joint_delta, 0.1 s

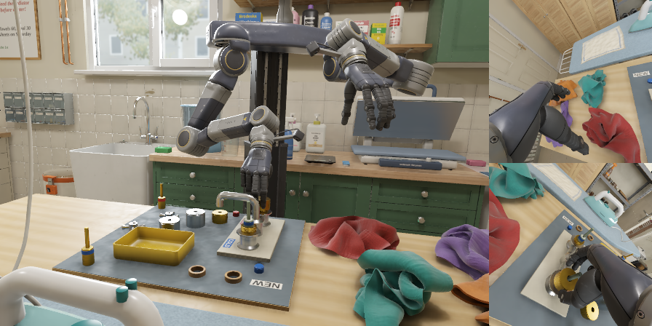R joints 89 23 -119 116 -13 -86 63, 401 -195 90, 1 1 -100, 87 -48 1, 48, tips 15 15 124, 24 78 125, 6 78 125, -10 40 66, -21 39 60. L joints 10 82 -73 86 45 -93 68, 546 -16 309, 0 0 -100, -100 0 0, 96, tips 15 12 123, 21 -106 124, 4 -106 125, -13 -107 122, -28 -104 102. Torso joints 721. Base. Camera 1223 -492 352, -94 28 -18, 28 96 3

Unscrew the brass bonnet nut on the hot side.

R448396566462387407565492t500503500i499499500m500499500r500500499l500500500 L499501501500500499500500 B500500500
